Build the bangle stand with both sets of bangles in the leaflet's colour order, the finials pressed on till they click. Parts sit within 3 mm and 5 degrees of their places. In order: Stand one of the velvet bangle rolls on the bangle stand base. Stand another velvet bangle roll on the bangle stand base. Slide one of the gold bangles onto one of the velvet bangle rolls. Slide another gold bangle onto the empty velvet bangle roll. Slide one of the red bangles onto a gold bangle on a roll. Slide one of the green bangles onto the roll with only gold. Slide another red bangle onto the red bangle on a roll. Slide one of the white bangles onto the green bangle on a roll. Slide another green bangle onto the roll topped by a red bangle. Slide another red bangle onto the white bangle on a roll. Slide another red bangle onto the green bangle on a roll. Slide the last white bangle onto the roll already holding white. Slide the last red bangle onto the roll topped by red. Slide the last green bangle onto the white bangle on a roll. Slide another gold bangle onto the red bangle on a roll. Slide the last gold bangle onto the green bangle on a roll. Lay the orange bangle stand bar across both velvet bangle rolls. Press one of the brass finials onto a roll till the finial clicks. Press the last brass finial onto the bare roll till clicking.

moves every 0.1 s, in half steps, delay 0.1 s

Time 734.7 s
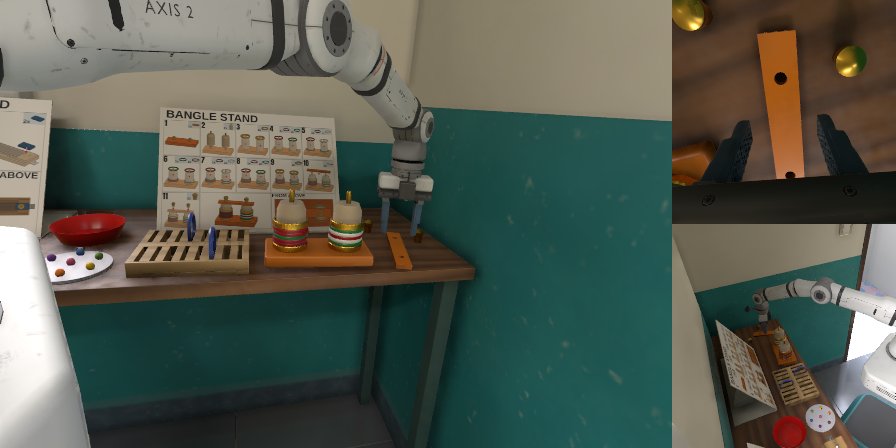C519 R540571440500600500600500497055e489483367

R499526497
R500510500
R500502500
R498500499498500499500
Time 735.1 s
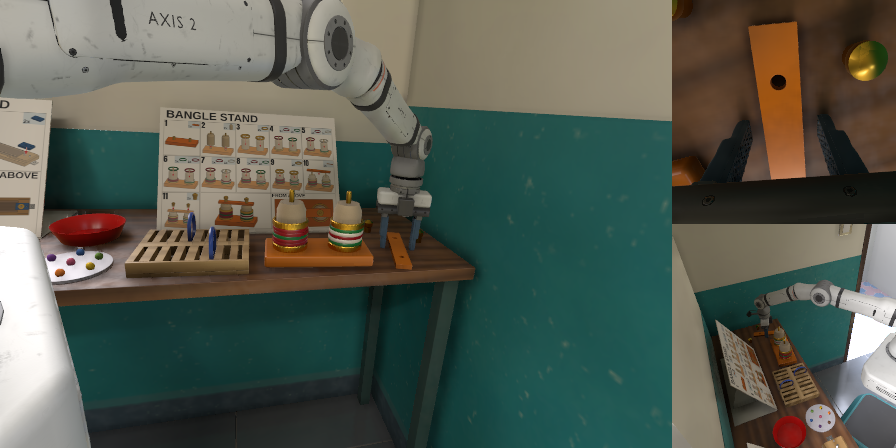C519 R540577439500600500600500497055e490487367

R500500500498500499468
hold
hold
hold
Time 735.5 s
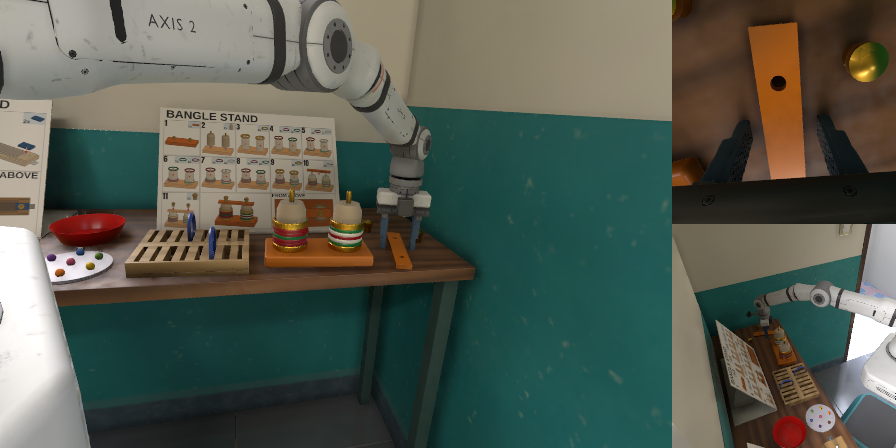C519 R540578439500600500600500497051e490487368

hold
hold
hold
hold
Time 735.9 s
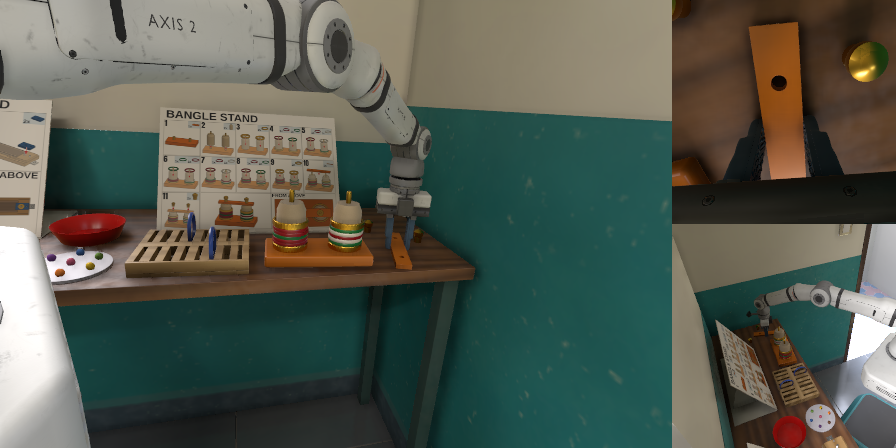C519 R540578439500600500600500497031e490487368

R498496499
R498474499
R498448499500498500500
R490426493500488500500
R481422485500478500500
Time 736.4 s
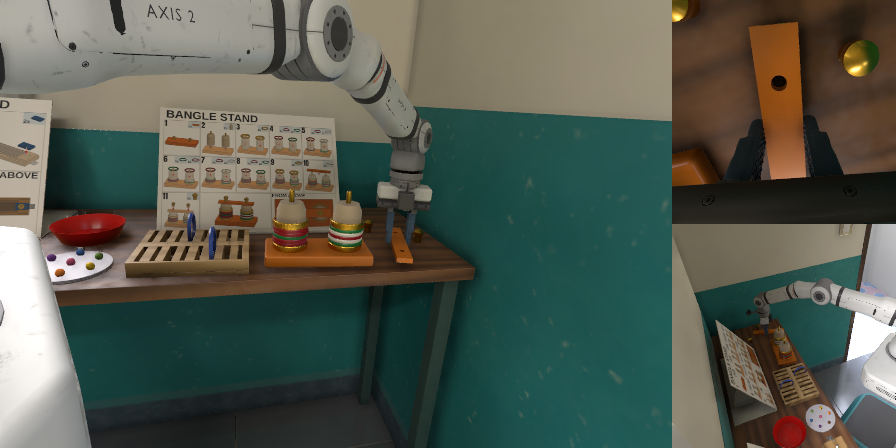C519 R540572439500600500600500497031e489483367

R475430479500468500500
R472446477499462502500
R470456476499462502500
R470458476500462500500
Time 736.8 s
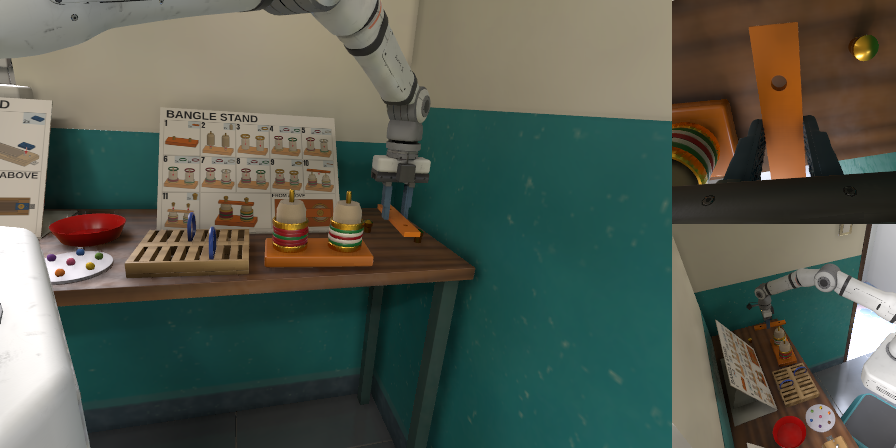C519 R535558435500600500598500519031e486465364

R469456475500460500500
R469456475499460502500
R470456476499462502500
R470456476500462500500
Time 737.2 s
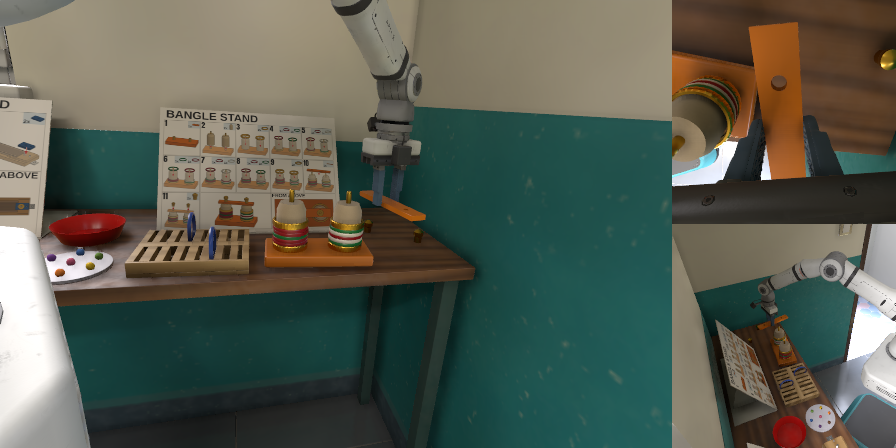C519 R528549430500600500588500547031e481451360

R470456476500462500500
R469458475500462500500
R469462475499462502500
R466464475499460502500
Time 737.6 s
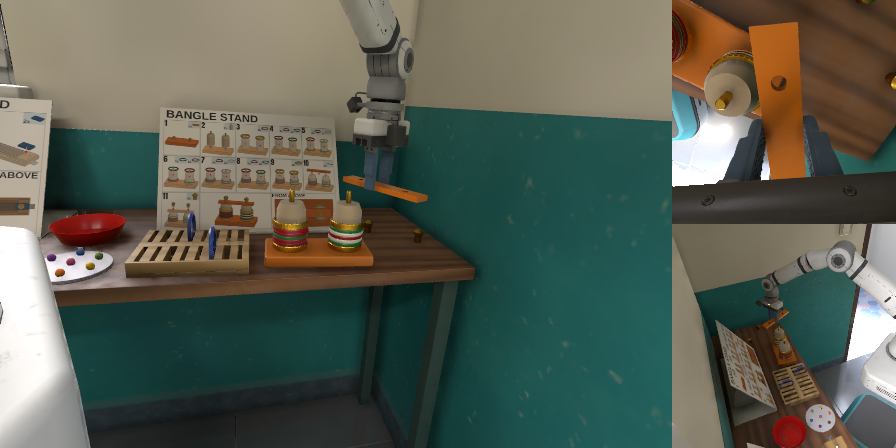C519 R522540425500600501571499570031e477440354

R465470473500460500500
R462476470500462500500
R461482468500462500500
R460488466499462502500
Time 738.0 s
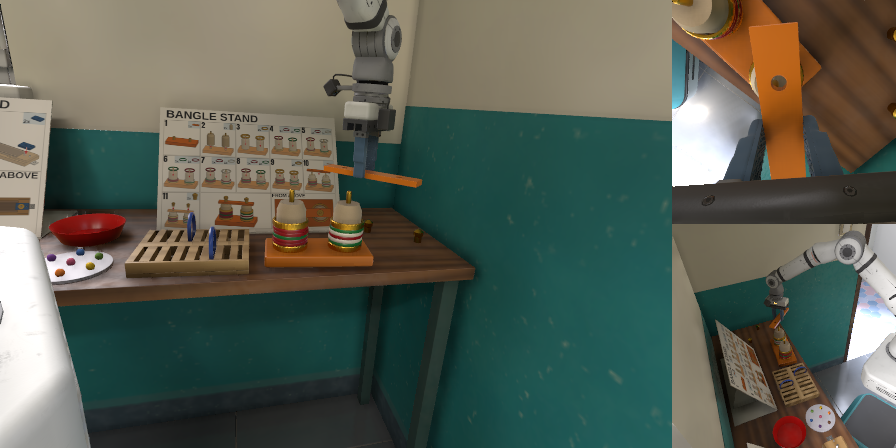C519 R514533419500600501547499588031e471430349

R458494465499462502500
R454498465500462500500
R454500465500460500500
R455498463498460499500
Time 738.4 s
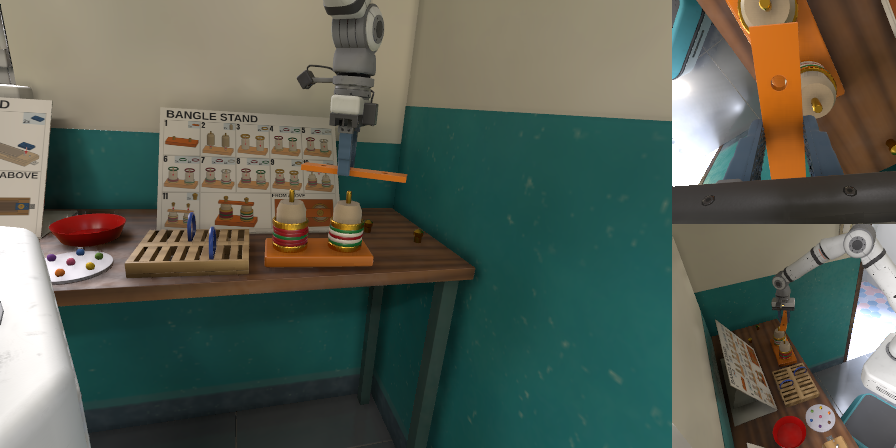C519 R505532412500600501520499598031e466423344

R458498465498464499500
R460498469500466500500
R469500475499472502500
R479500481499482502500
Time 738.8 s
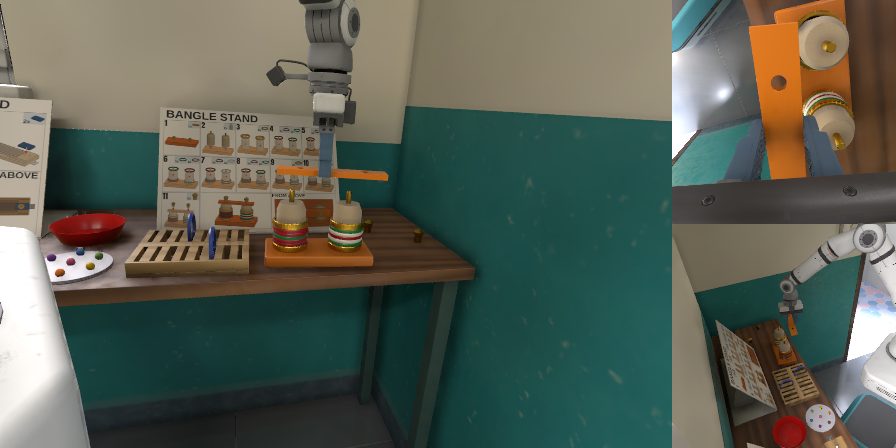C519 R496532404501600500492500600031e460417338

R489500491500492500500
hold
hold
hold
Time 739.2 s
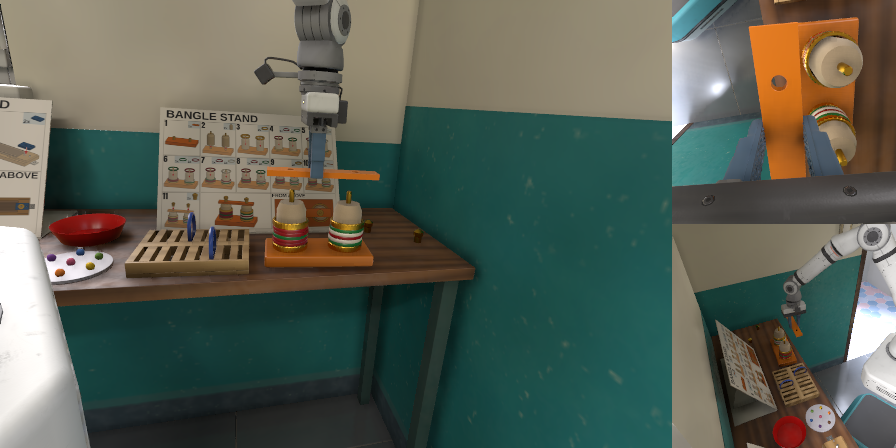C519 R493532402500600500483500599031e459416337

hold
R497502522
R496506550
R496514572
R496522576
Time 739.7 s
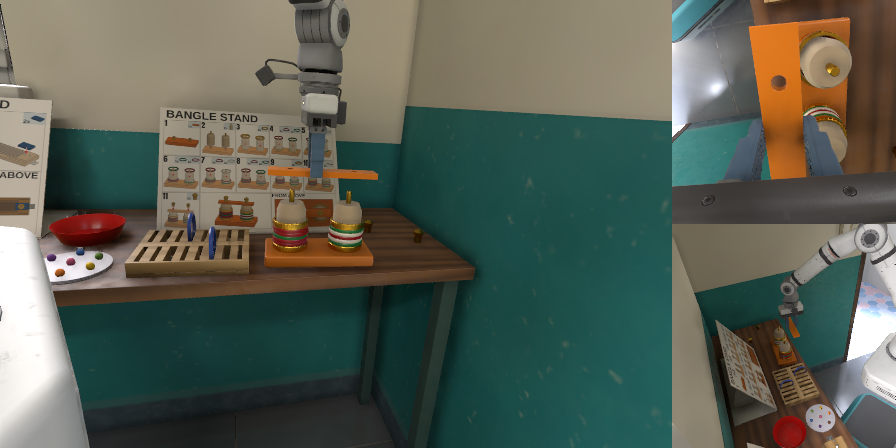C519 R493533407500600500484500599031e459418340

R497530553
R498536525
R499532504
R500524500
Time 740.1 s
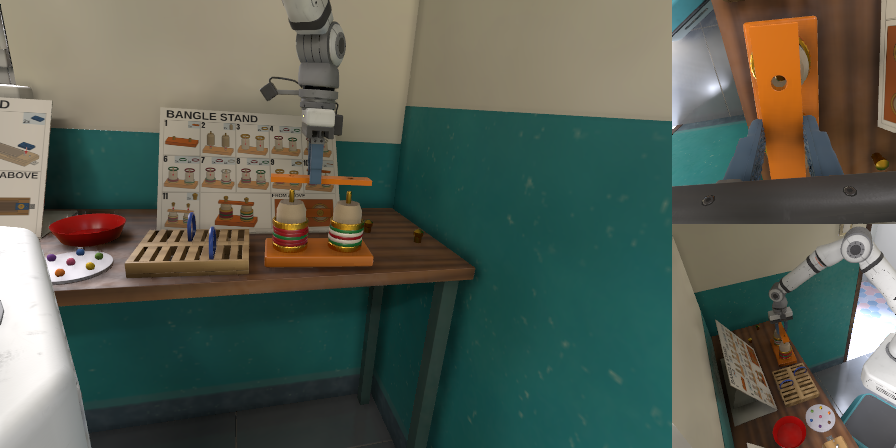C519 R492539418500600500484500599031e461426349

R500522500
R500522500
R500526500
R500526500
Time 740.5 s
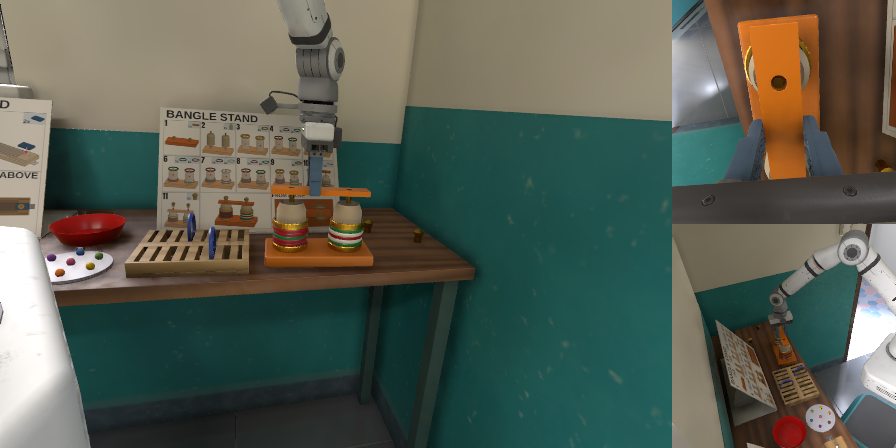C519 R492544418500600500484500599031e462428352

R500518500
hold
hold
hold
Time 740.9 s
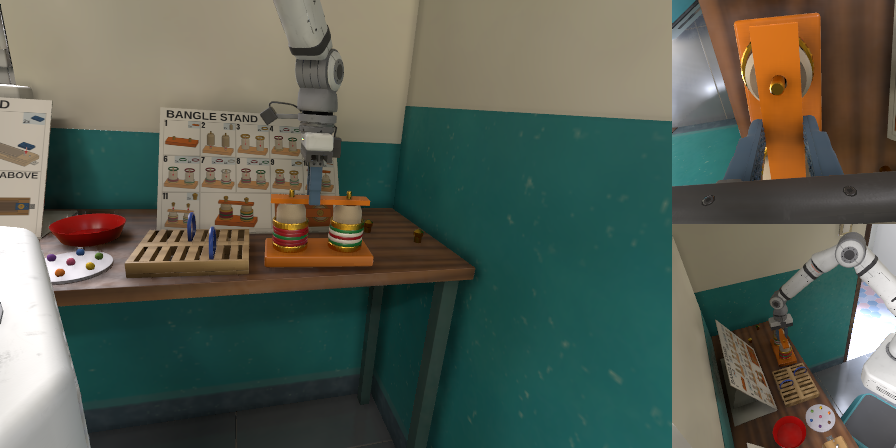C519 R492548418500600500484500599031e463430353

R498500499499500502515
hold
hold
R500500500
hold
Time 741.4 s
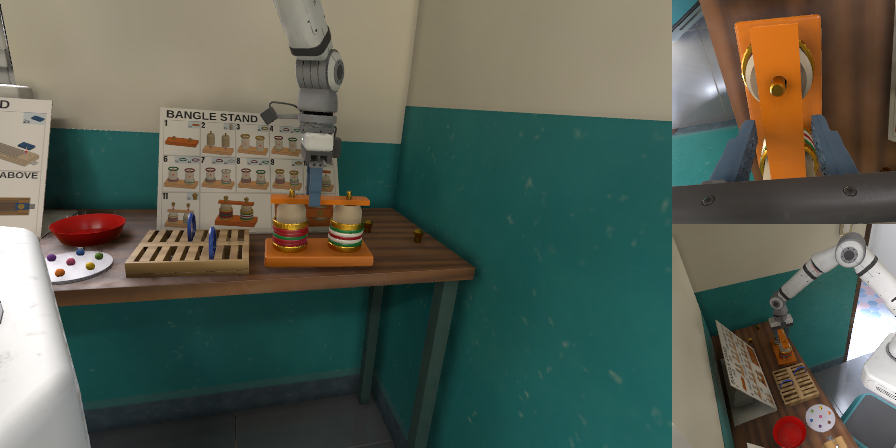C519 R492548418500600500484500599046e463430353

hold
R500486500
R502462501
R506452523
R518462560
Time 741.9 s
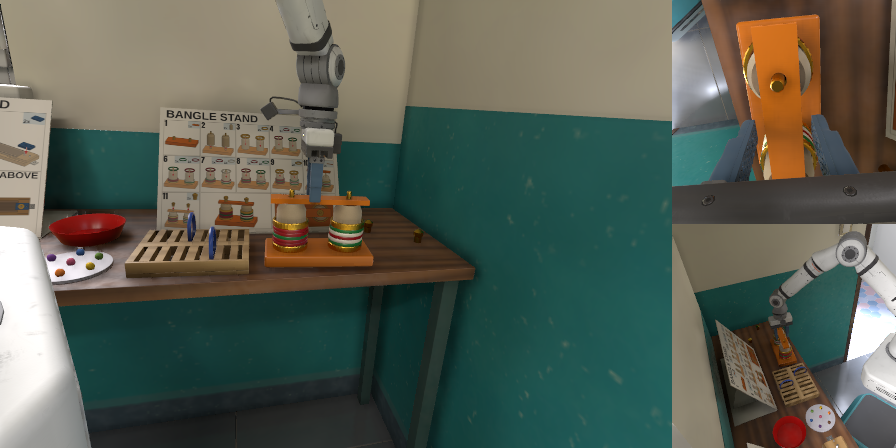C519 R492545419500600500484500599046e462428352

R527482587
R531498599
R525506586
R518508564
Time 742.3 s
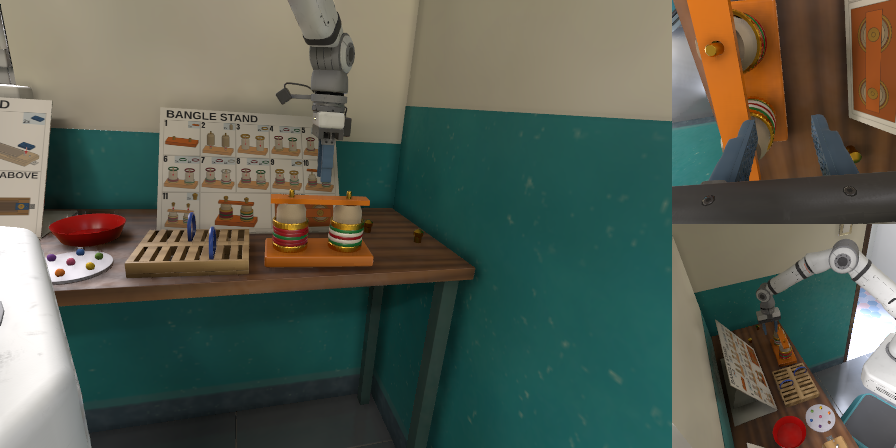C519 R497539435499600499484501599046e464438360

R512504537
R506500516
hold
hold
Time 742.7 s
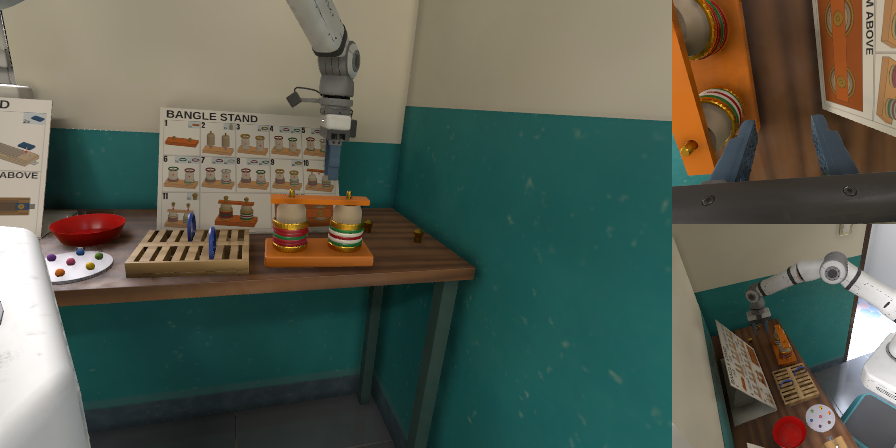C519 R500541444500600499484501599046e466447365

hold
B502500500
B509500500
B519500500
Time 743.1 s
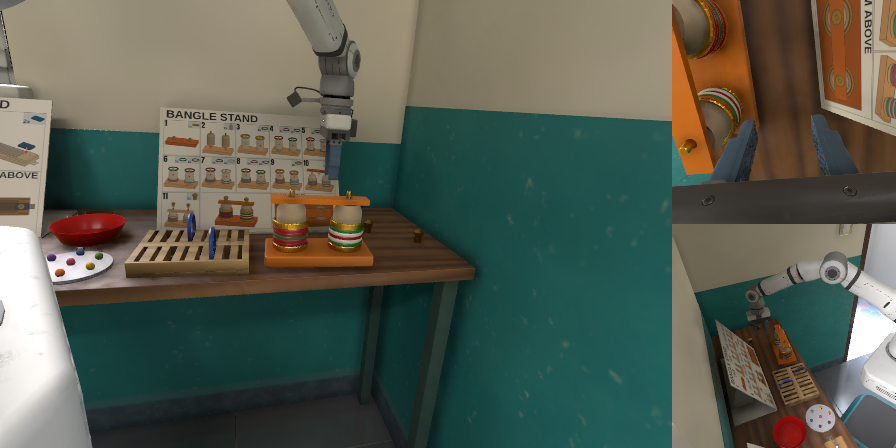C519 R500540445500600500484500599046e466447365

B528500500
B534500499
B538500499
B539500499
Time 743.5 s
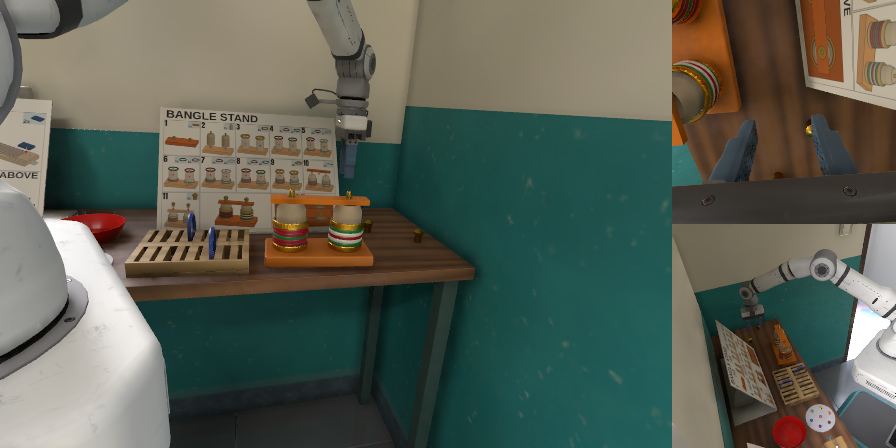C519 R510541453500600500484500599046e475447373

B536500499
B531500499
B523500499
B513500499
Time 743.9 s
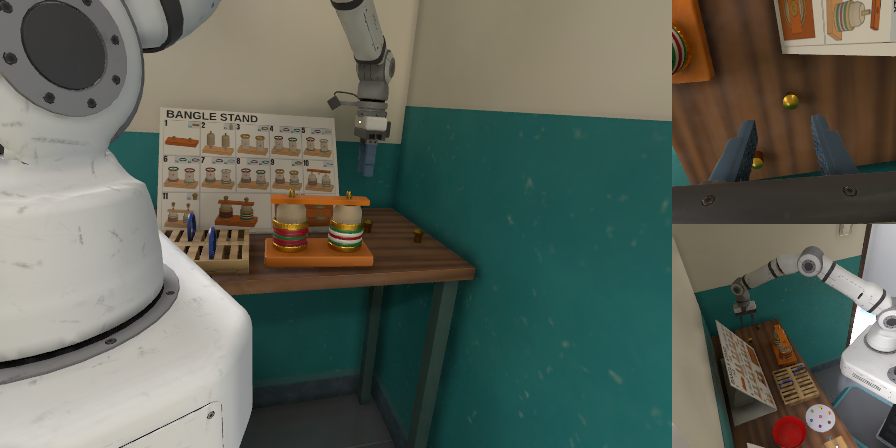C519 R521541463500600500484500599046e486447383

hold
hold
hold
hold
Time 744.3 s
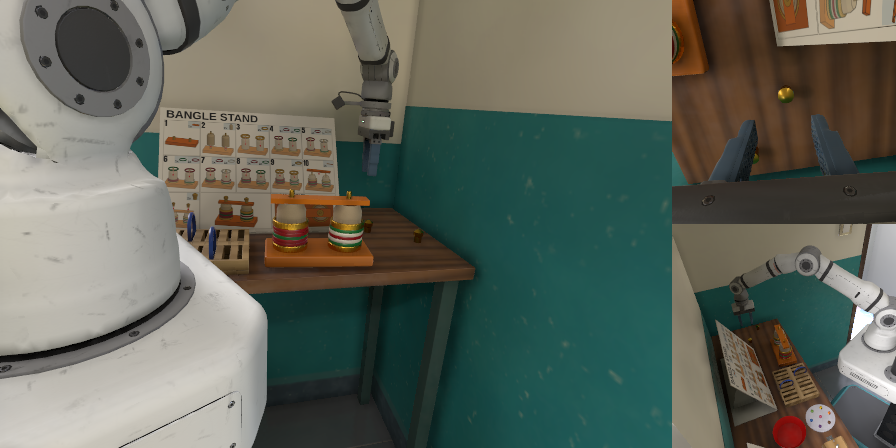C519 R522541464500600500484500599046e489447385

hold
hold
R500520500 B500500500
R500544500
R500566500
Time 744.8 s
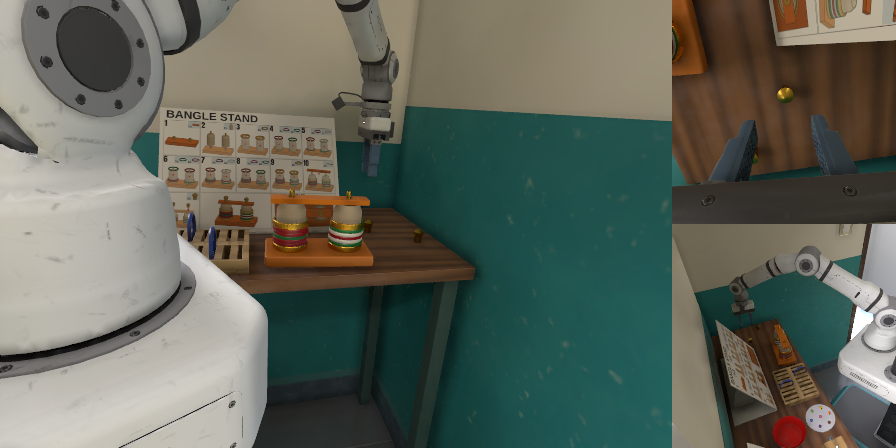C519 R522542464500600500484500599046e489447385

R499572497
R501562498501500498500
R501544498
R500522500
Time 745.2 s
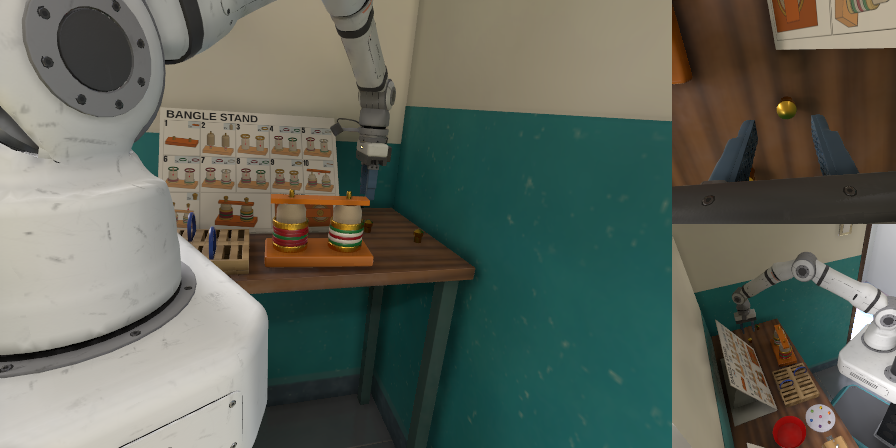C519 R522556464500600500484500599046e490454388

hold
hold
hold
hold
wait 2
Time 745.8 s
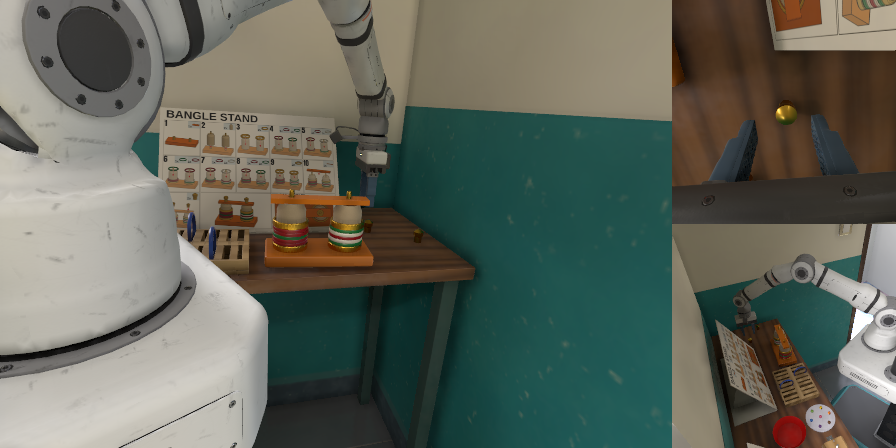C519 R523559464500600500484500599046e491455389

R502498501
hold
R500500500
hold
R500502500
R506518502
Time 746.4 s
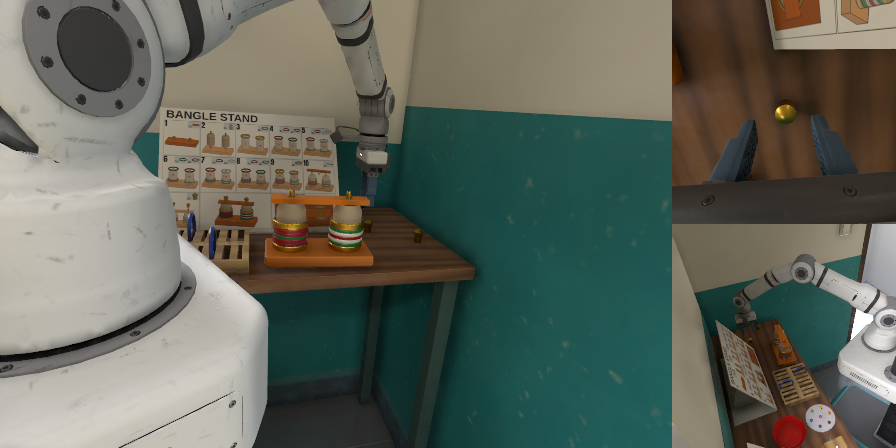C519 R523559464500600500484500599046e491455389

R511538502
R513558502
R511564502
R506556502
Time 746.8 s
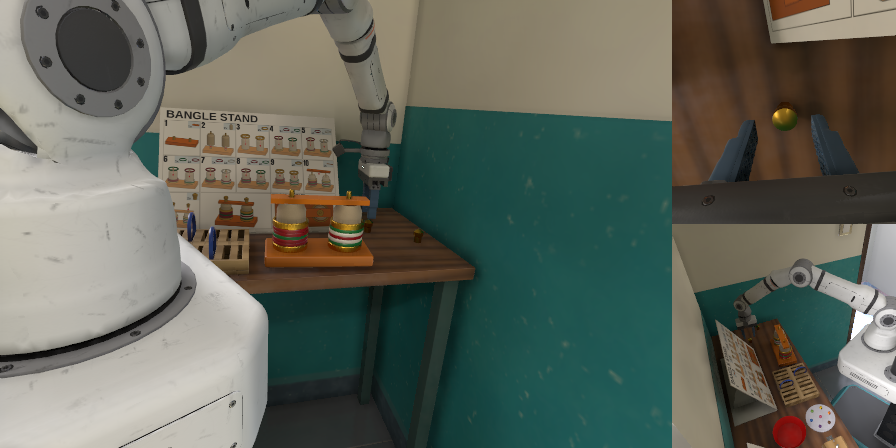C519 R525568464500600500484500599046e492461391

R502540501
R500522500
R498512499
hold
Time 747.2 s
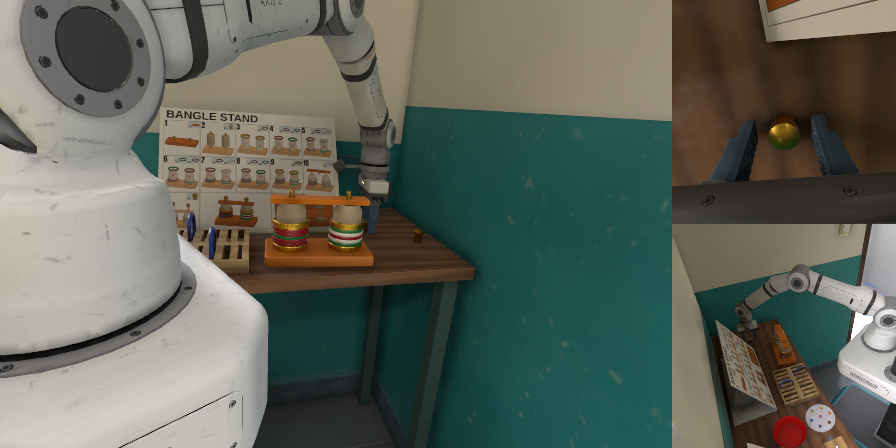C519 R525576465500600500484500599046e494467393

hold
R500498500500500500466
hold
hold
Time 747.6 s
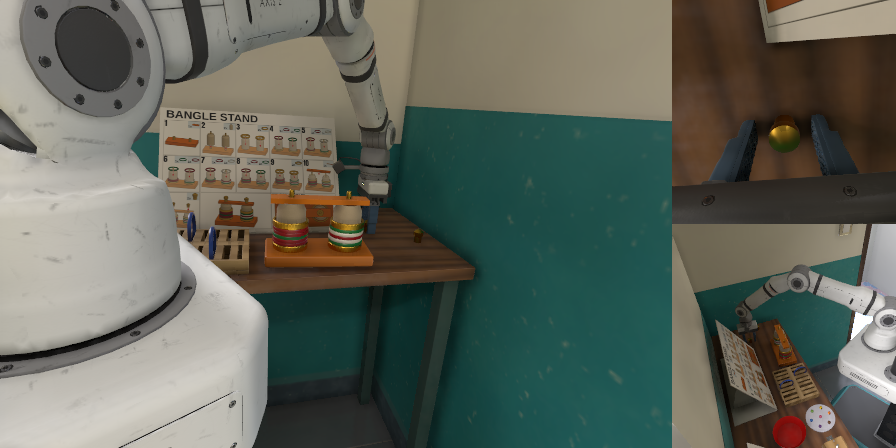C519 R525576465500600500484500599042e494467393

hold
hold
hold
R500496500
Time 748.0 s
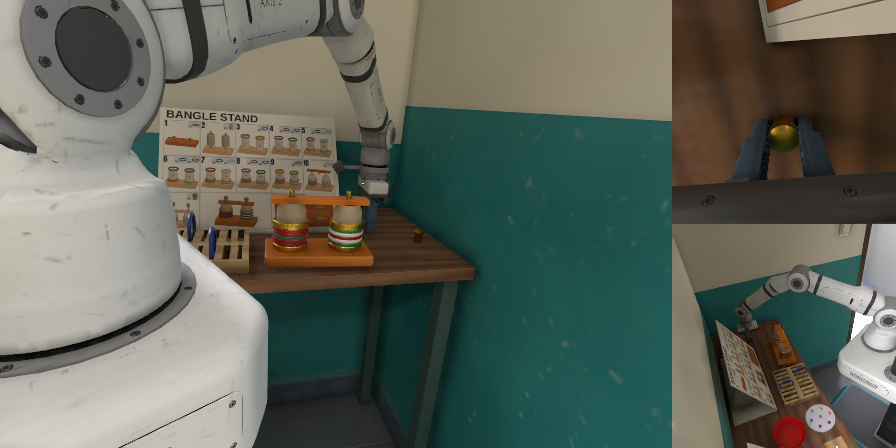C519 R525576465500600500484500599022e494467393

R500476500
R498454496
R483434479
R467428459
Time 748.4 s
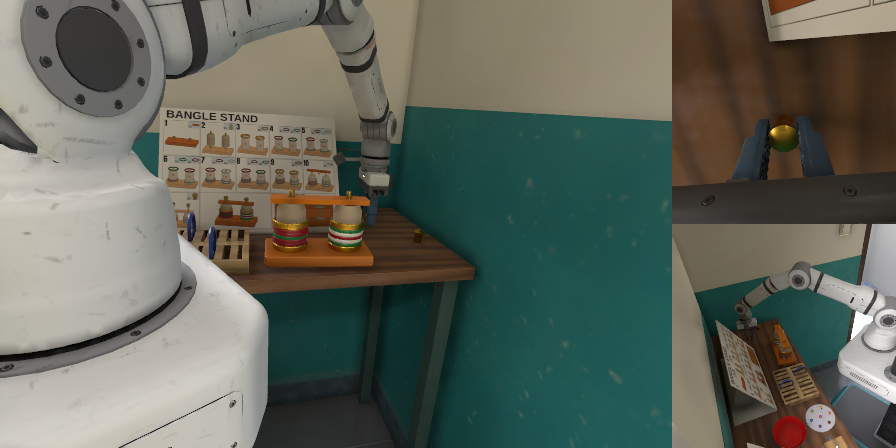C519 R525570464500600500484500599022e493464392

R453428443
R447436434
R445442431
R443442429
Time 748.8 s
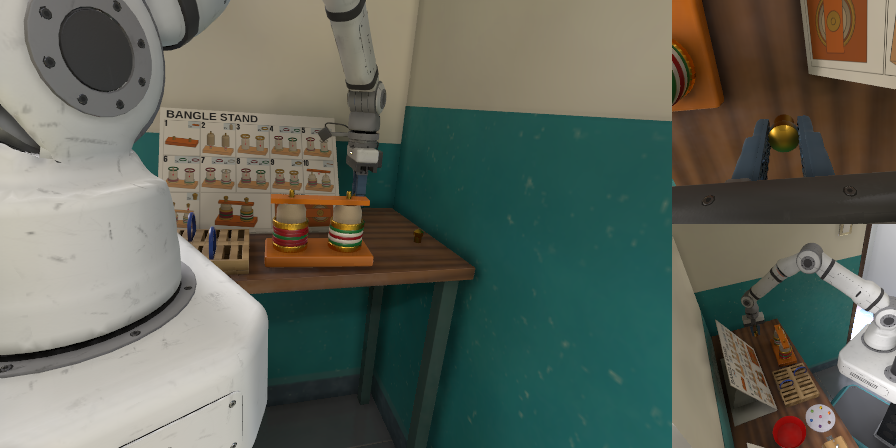C519 R515555452501600501484500599022e487444383

R442442428
R442442428
R442444428
R442450428
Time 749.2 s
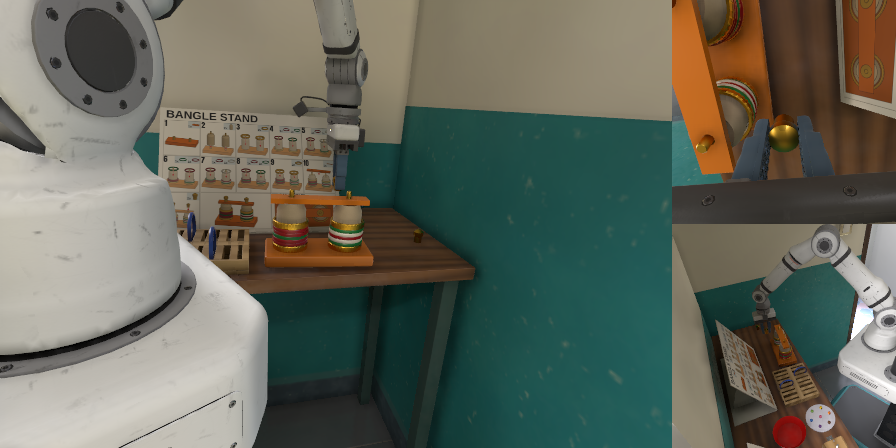C519 R503543436501600501484499599022e479426371

R440468427
R442484428
R453494443
R470498461
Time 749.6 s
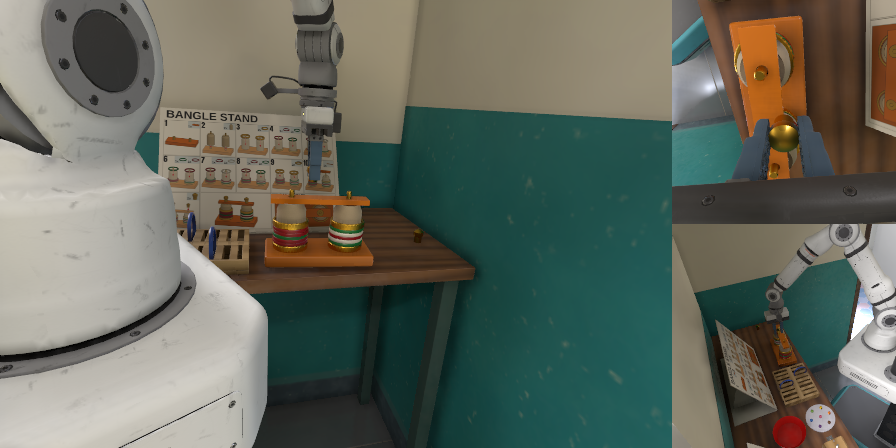C519 R490537421501600500484500599022e471414358

R484500480
hold
hold
hold
R497500501
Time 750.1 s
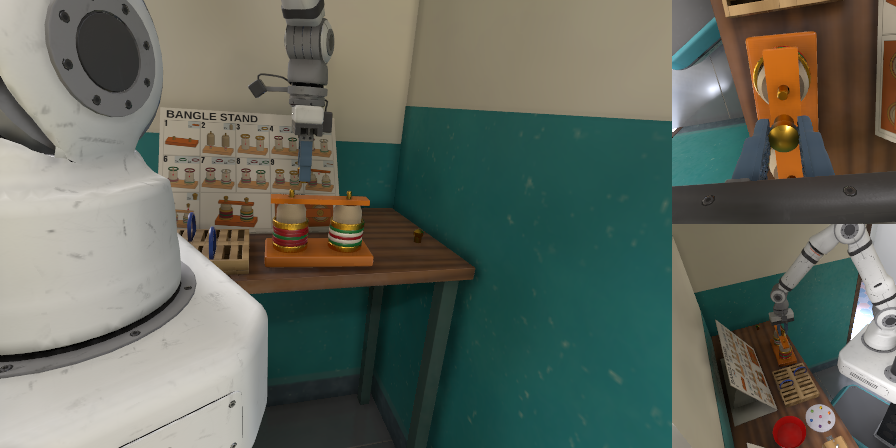C519 R487537417500600500484500599022e469412355

R494500498
R491502499
R489502498
R489502498
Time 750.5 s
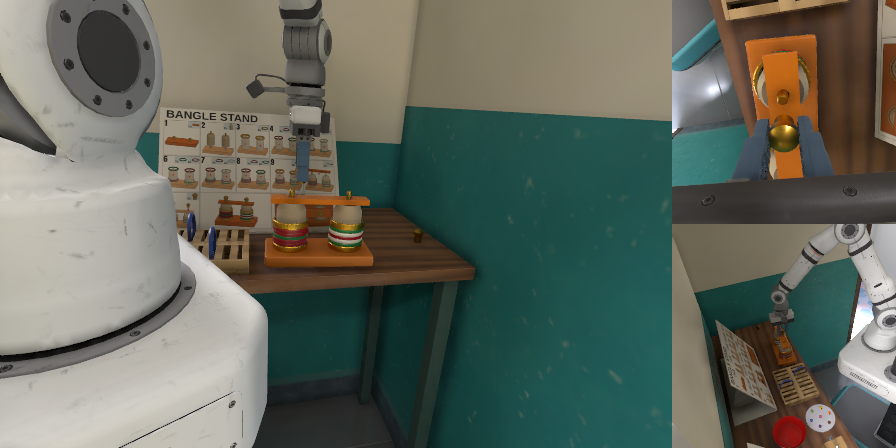C519 R486538417500600500484500599022e469412355

R489502498
R489502498
R489502498
R489502498
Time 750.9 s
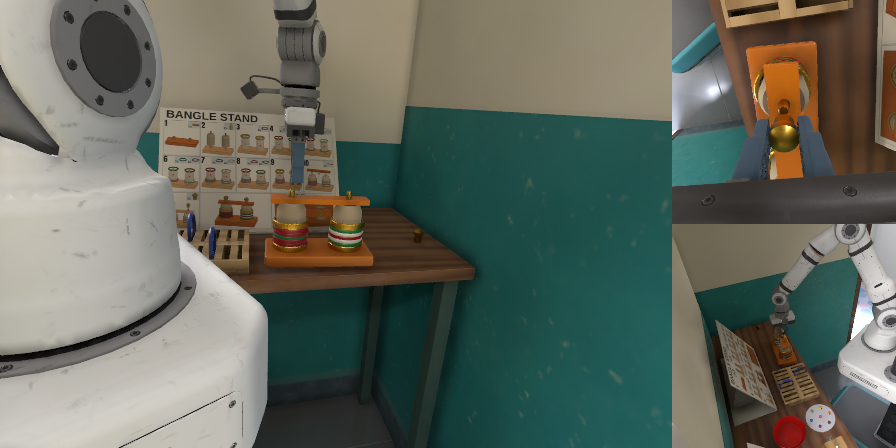C519 R484538417500600500484500599022e468412355

R492504497
R496508499
R497510501
R499510502
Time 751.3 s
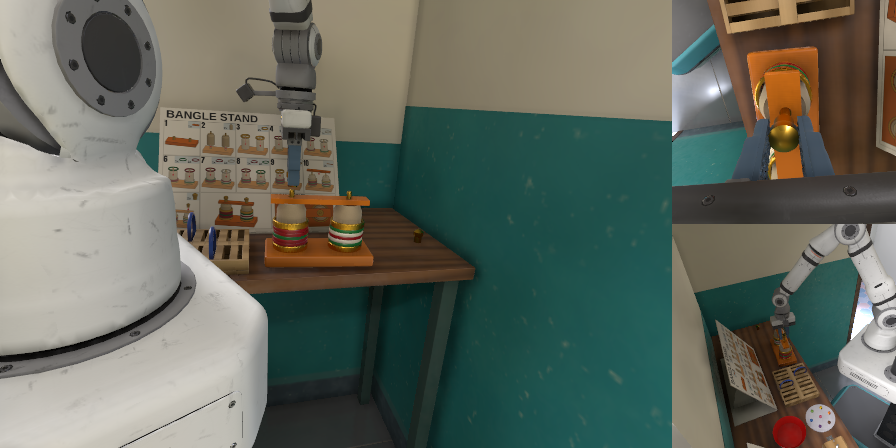C519 R482540416500600500484500599022e467412355

R500510500
R501510498
R499510497
R498510499
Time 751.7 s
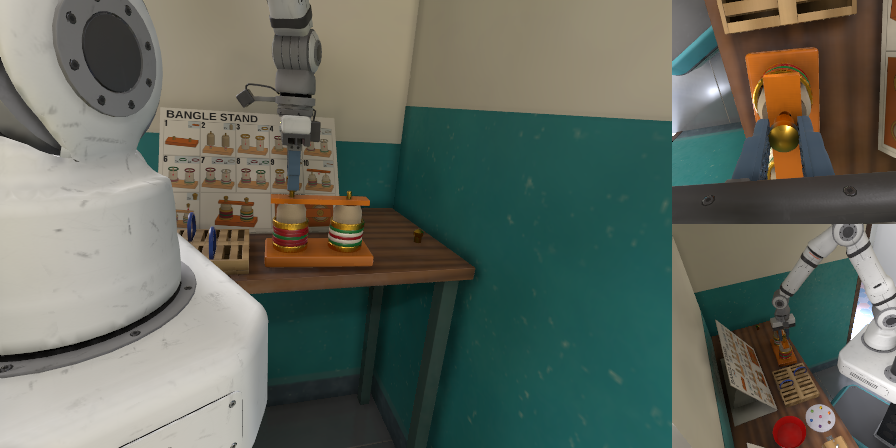C519 R482542416500600500484500599022e467413357

R500510500
R500510500
R500510500
R500510500
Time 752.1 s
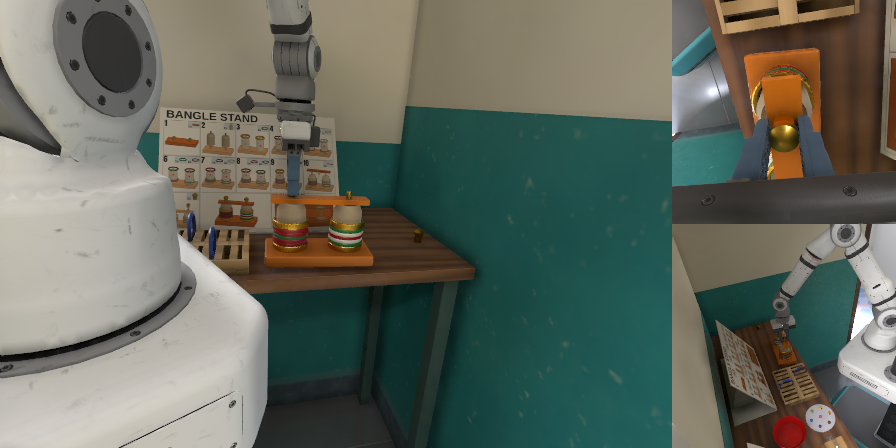C519 R482544417500600500484500599022e468414358

R500512500
R500516500
R500520500
hold
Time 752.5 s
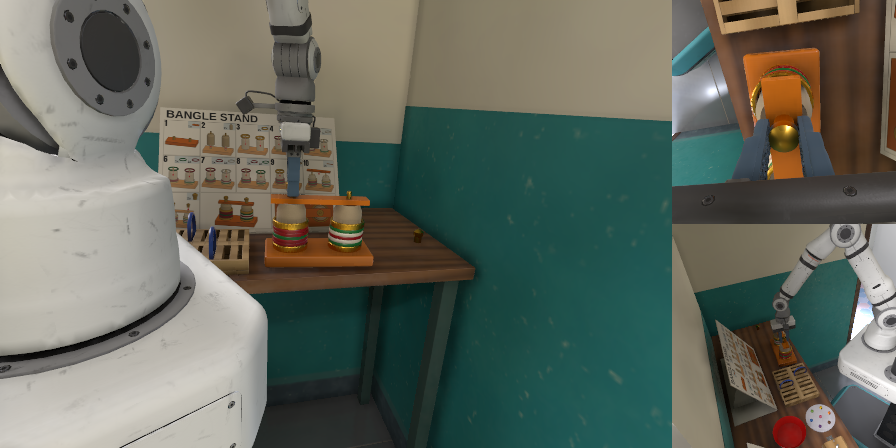C519 R482544417500600500484500599022e468414359

R498514499
R498510499
R498506499
R498502499
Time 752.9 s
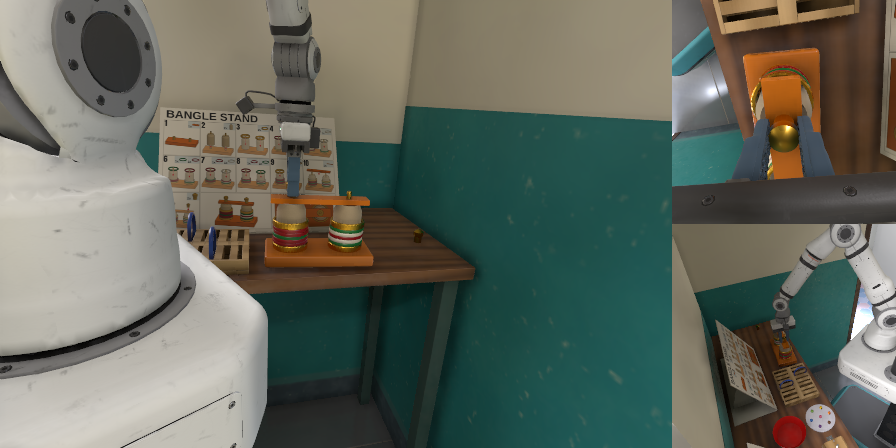C519 R482544417500600500484500599022e468414359

R498498499
R498496499
hold
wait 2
R501500498
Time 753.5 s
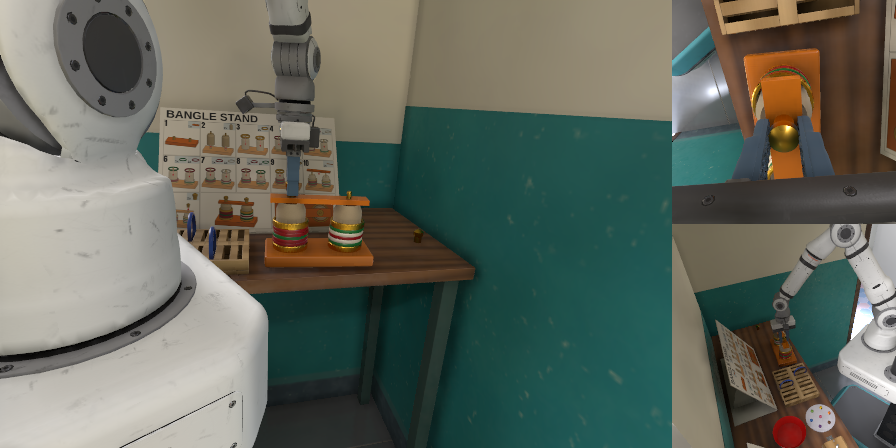C519 R482544417500600500484500599022e468414359

R501502498500500500524
hold
hold
hold
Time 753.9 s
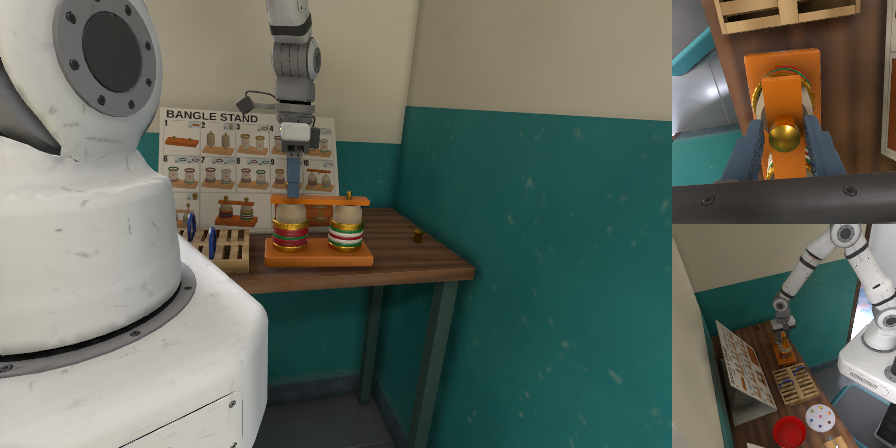C519 R482544416500600500484500599038e468414359

hold
hold
R500496500
R500476500
R507456504
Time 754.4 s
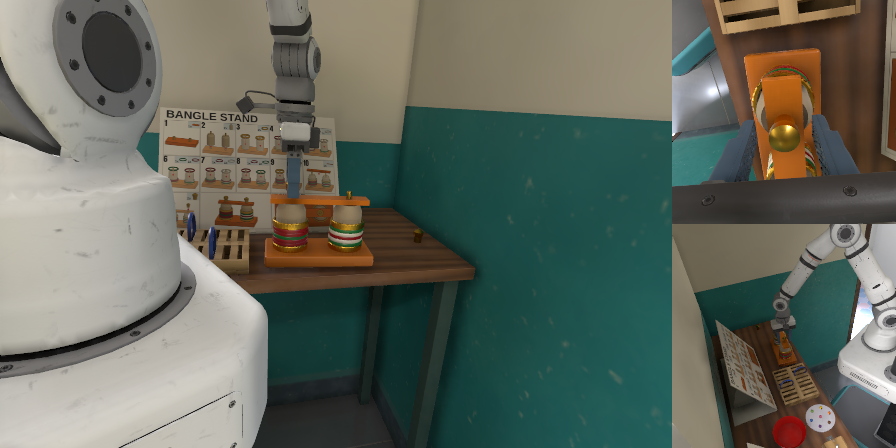C519 R482544416500600500484500599046e468414359

R535452516
R566462527
R589480536
R595496541
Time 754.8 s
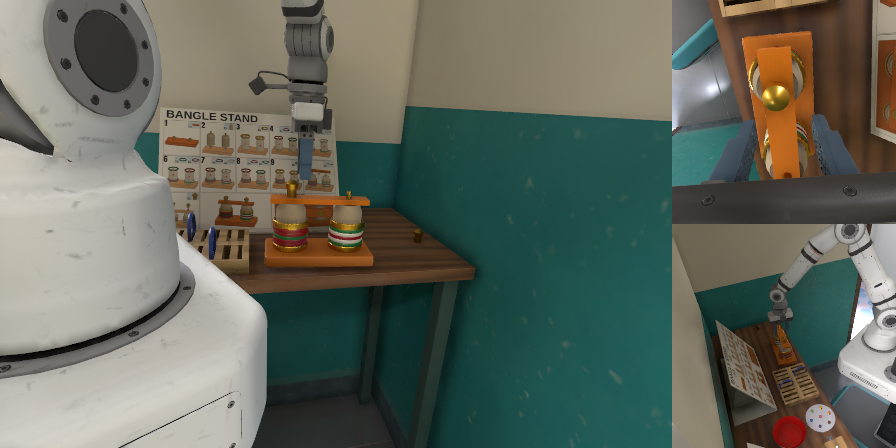C519 R489535420500600500484500599046e470412355

R596510544500500500500
R596520544
R592532546
R589540546
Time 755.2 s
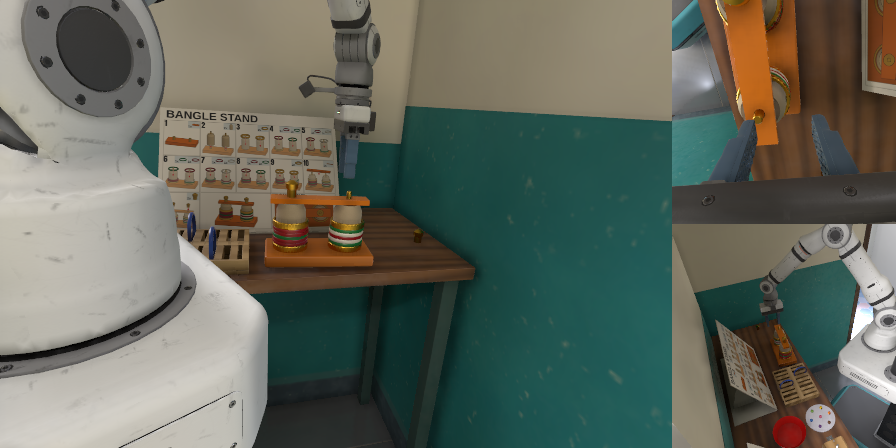C519 R510536429500600500484500599046e480419363

R586546547
R585548549
R583550549
R584550548
